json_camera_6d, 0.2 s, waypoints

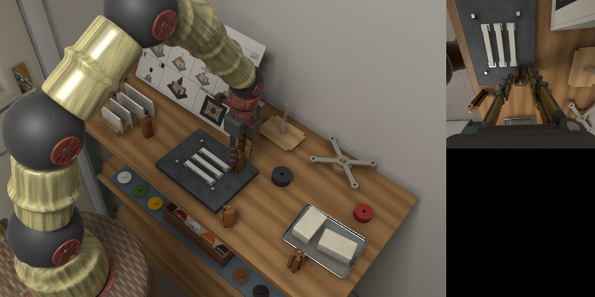R 43 18 1260, -3 63 78, 66 -57 49, 36. Base. Camera 1081, 3 -62 -78
{"arm": {"position": [0.043, 0.018, 1.260], "rotation": [-0.746, -0.534, 0.398, 0.665, -0.567, 0.487], "gripper": 0.036}, "base": [0.000, 0.000, 0.000]}

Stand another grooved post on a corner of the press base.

{"arm": {"position": [0.044, 0.007, 1.245], "rotation": [-0.746, -0.534, 0.398, 0.665, -0.567, 0.487], "gripper": 0.037}, "base": [0.000, 0.000, 0.000]}
